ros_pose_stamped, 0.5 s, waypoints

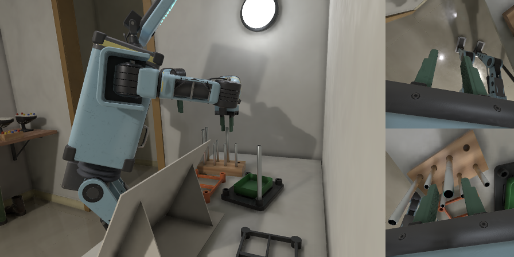R 498 25 933, -1 0 -100, 58 -81 -1, 36. L 329 310 1013, 1 1 -100, 0 -100 -1, 36. Base. Camera 28 -1061 1176, 25 95 -19, 96 -27 -6
right_pose: {position: {x: 0.4979, y: 0.0253, z: 0.9325}, orientation: {x: -0.952, y: -0.307, z: 0.003, w: 0.002}}
right_gripper: {position: 0.0356}
left_pose: {position: {x: 0.3291, y: 0.3102, z: 1.0127}, orientation: {x: -1.000, y: -0.001, z: -0.003, w: 0.003}}
left_gripper: {position: 0.0361}
base: {forward: 0.0000, left: 0.0000, turn_left: 0.000}

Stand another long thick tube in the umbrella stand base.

right_pose: {position: {x: 0.4978, y: 0.0255, z: 0.9212}, orientation: {x: -0.952, y: -0.307, z: 0.002, w: 0.003}}
right_gripper: {position: 0.0000}
left_pose: {position: {x: 0.3290, y: 0.3102, z: 1.0128}, orientation: {x: -1.000, y: -0.001, z: -0.003, w: 0.003}}
base: {forward: -0.0001, left: 0.0000, turn_left: 0.000}
